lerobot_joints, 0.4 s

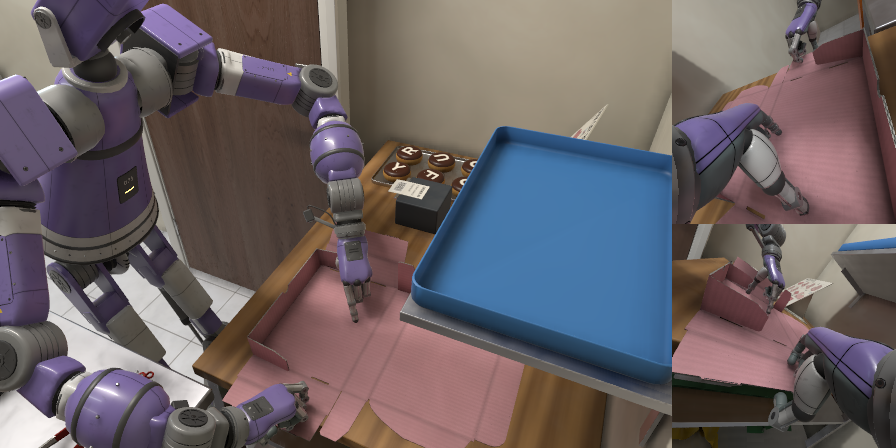R joints 44 36 -28 71 99 -57 -79, 510 -177 -8, 15 32 -93, 38 86 35, 29, tips 16 16 107, 16 78 107, 6 44 74, -10 41 66. L joints 84 48 -95 96 66 -30 1, 486 115 13, 1 -1 -100, -60 80 -2, 70, tips 15 13 122, 15 -101 125, 6 -44 75, -10 -40 66. Torso joints 469. Base. Camera 847 -561 818, -39 68 -62, 88 47 -4
{"right_j1.pos": 44.2, "right_j2.pos": 35.6, "right_j3.pos": -28.0, "right_j4.pos": 70.7, "right_j5.pos": 99.0, "right_j6.pos": -56.7, "right_j7.pos": -79.5, "right_grip.pos": 31, "right_thumb_x.pos": 15.9, "right_thumb_y.pos": 16.4, "right_thumb_z.pos": 106.7, "right_index_x.pos": 16.2, "right_index_y.pos": 77.8, "right_index_z.pos": 107.4, "right_middle_x.pos": 6.2, "right_middle_y.pos": 43.7, "right_middle_z.pos": 74.1, "right_ring_x.pos": -9.8, "right_ring_y.pos": 40.5, "right_ring_z.pos": 66.3, "left_j1.pos": 83.5, "left_j2.pos": 47.6, "left_j3.pos": -94.7, "left_j4.pos": 95.6, "left_j5.pos": 66.5, "left_j6.pos": -29.7, "left_j7.pos": 1.1, "left_grip.pos": 73, "left_thumb_x.pos": 15.0, "left_thumb_y.pos": 12.5, "left_thumb_z.pos": 122.5, "left_index_x.pos": 15.3, "left_index_y.pos": -101.2, "left_index_z.pos": 124.7, "left_middle_x.pos": 6.0, "left_middle_y.pos": -43.6, "left_middle_z.pos": 74.8, "left_ring_x.pos": -10.2, "left_ring_y.pos": -40.0, "left_ring_z.pos": 66.5, "t1.pos": 468.6, "forward.pos": 0.0, "left.pos": 0.0, "turn_left.pos": 0.0}

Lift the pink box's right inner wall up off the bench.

{"right_j1.pos": 44.6, "right_j2.pos": 36.5, "right_j3.pos": -28.9, "right_j4.pos": 75.8, "right_j5.pos": 96.7, "right_j6.pos": -55.7, "right_j7.pos": -73.5, "right_grip.pos": 30, "right_thumb_x.pos": 16.6, "right_thumb_y.pos": 16.2, "right_thumb_z.pos": 106.3, "right_index_x.pos": 16.3, "right_index_y.pos": 77.9, "right_index_z.pos": 107.4, "right_middle_x.pos": 6.3, "right_middle_y.pos": 43.7, "right_middle_z.pos": 74.2, "right_ring_x.pos": -9.8, "right_ring_y.pos": 40.5, "right_ring_z.pos": 66.3, "left_j1.pos": 83.2, "left_j2.pos": 47.2, "left_j3.pos": -95.1, "left_j4.pos": 94.8, "left_j5.pos": 66.7, "left_j6.pos": -29.7, "left_j7.pos": 0.6, "left_grip.pos": 57, "left_thumb_x.pos": 15.0, "left_thumb_y.pos": 8.3, "left_thumb_z.pos": 123.5, "left_index_x.pos": 16.2, "left_index_y.pos": -91.5, "left_index_z.pos": 127.0, "left_middle_x.pos": 6.0, "left_middle_y.pos": -43.7, "left_middle_z.pos": 74.2, "left_ring_x.pos": -10.2, "left_ring_y.pos": -40.0, "left_ring_z.pos": 66.6, "t1.pos": 468.3, "forward.pos": 0.0, "left.pos": -0.1, "turn_left.pos": 0.0}
